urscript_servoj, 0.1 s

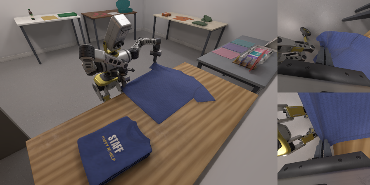R joints 139 17 -116 133 -52 55 3, 232 -45 848, -5 0 -100, 100 -1 -5, 5. L joints 92 130 -66 138 109 -107 -52, 145 431 881, 0 0 -100, 89 46 0, 3. Torso joints 241. Base. Camera 972 -550 1540, -56 51 -65, 66 75 2
servoj([2.4339, 0.2889, -2.0235, 2.3256, -0.9042, 0.9653, 0.0568]) # right
rq_move(244) # right
servoj([1.6040, 2.2669, -1.1570, 2.4036, 1.8943, -1.8759, -0.9147]) # left
rq_move(248) # left
set_torso([0.241])
set_base([0.000, 0.000, 0.0000])

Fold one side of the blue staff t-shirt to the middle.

servoj([2.4095, 0.3214, -2.0171, 2.2782, -0.8600, 1.0221, -0.0128]) # right
rq_move(241) # right
servoj([1.4997, 2.2110, -1.0277, 2.3465, 1.9653, -1.8733, -0.9394]) # left
rq_move(255) # left
set_base([0.000, 0.000, 0.0001])
